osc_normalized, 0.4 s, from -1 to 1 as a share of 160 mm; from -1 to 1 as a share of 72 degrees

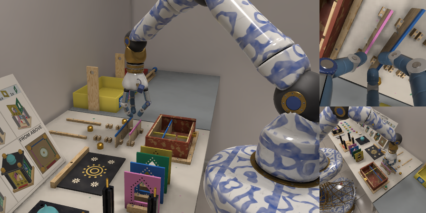R 582 -134 881, 0 1 -100, 96 30 0, 19, tips 0 -18 147, 15 9 146, -15 9 146. Base. Camera 38 641 1273, 46 -81 -36, -86 -51 4

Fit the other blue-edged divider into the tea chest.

[0.181, 0.048, -0.014, 0.000, 0.000, 0.000, 0.72, 0.000, 0.000, 0.000, 0.000, 0.000, 0.000, 0.000, 0.000, 0.000, 0.000, 0.000, 0.000]
